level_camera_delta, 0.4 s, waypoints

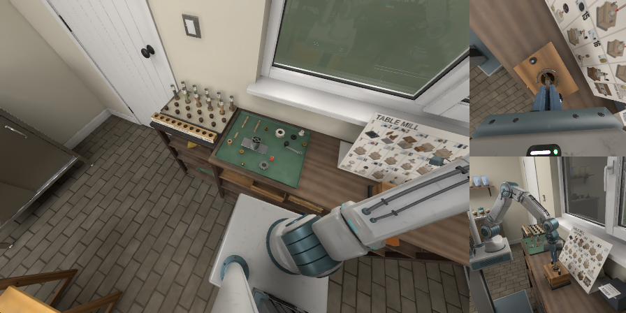R 713 600 176, 0 100 1, 79 0 62, 7. Base. Camera 754, 0 87 50, 100 0 0

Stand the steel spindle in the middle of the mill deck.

R500504500500498501493 B500500500
